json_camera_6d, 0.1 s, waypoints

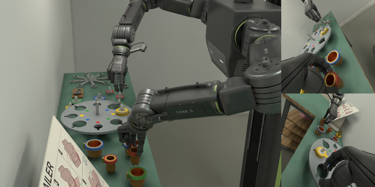R -72 -22 1369, -1 92 39, -22 38 -90, 24, tips 12 21 104, 20 57 105, 5 58 105, -9 34 53, -18 32 49. L -15 159 1062, 0 92 39, 45 35 -82, 32, tips 13 -17 104, 21 -61 105, 6 -62 105, -8 -33 50, -18 -33 45. Base. Camera 1419, 1 -92 -39
{"right": {"position": [-0.072, -0.022, 1.369], "rotation": [0.976, 0.091, -0.196, -0.216, 0.377, -0.901], "gripper": 0.024, "thumb": [0.012, 0.021, 0.104], "index": [0.020, 0.057, 0.105], "middle": [0.005, 0.058, 0.105], "ring": [-0.009, 0.034, 0.053], "little": [-0.018, 0.032, 0.049]}, "left": {"position": [-0.015, 0.159, 1.062], "rotation": [0.895, -0.172, 0.411, 0.446, 0.348, -0.825], "gripper": 0.032, "thumb": [0.013, -0.017, 0.104], "index": [0.021, -0.061, 0.105], "middle": [0.006, -0.062, 0.105], "ring": [-0.008, -0.033, 0.050], "little": [-0.018, -0.033, 0.045]}, "base": [0.000, 0.000, 0.000]}

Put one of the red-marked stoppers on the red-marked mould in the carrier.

{"right": {"position": [-0.077, -0.045, 1.432], "rotation": [0.974, 0.094, -0.207, -0.228, 0.376, -0.898], "gripper": 0.024, "thumb": [0.012, 0.021, 0.104], "index": [0.020, 0.057, 0.105], "middle": [0.005, 0.058, 0.105], "ring": [-0.009, 0.034, 0.054], "little": [-0.018, 0.033, 0.048]}, "left": {"position": [-0.030, 0.118, 1.067], "rotation": [0.797, -0.235, 0.556, 0.603, 0.311, -0.734], "gripper": 0.017, "thumb": [0.014, -0.030, 0.102], "index": [0.020, -0.054, 0.104], "middle": [0.005, -0.054, 0.103], "ring": [-0.008, -0.034, 0.049], "little": [-0.017, -0.034, 0.044]}, "base": [0.000, 0.000, 0.000]}
